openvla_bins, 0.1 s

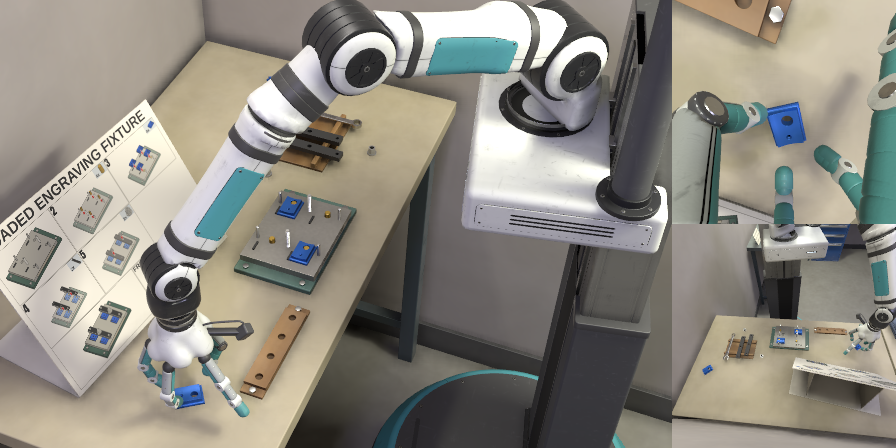R -235 247 1636, 0 72 69, -80 41 -43, 58, tips 0 -37 146, 110 -35 132, 22 30 147, -22 30 147, -113 -37 129. Base. Camera 1364, 1 -72 -70

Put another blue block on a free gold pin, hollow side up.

128 130 130 129 128 129 93 128 128 128 128 128 128 128 128 128 128 128 128 128 128 128 128 128 128
